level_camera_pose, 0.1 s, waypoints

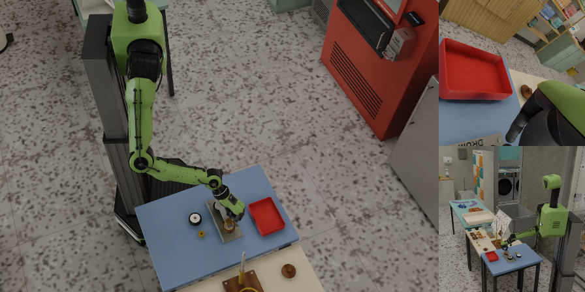R 64 1802 891, -9 97 -22, 92 0 -39, 0, tips 16 37 121, 17 56 122, 7 43 71, -10 40 63. Base. Camera 1882, 0 82 57, 100 0 0
R516950473491597478592500461000t500500500i500500500m500500500r500500500 B500500500

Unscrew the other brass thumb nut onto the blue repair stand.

R513951465490597478592500460020t498483504i498514504m500500503r500500503 B500500501
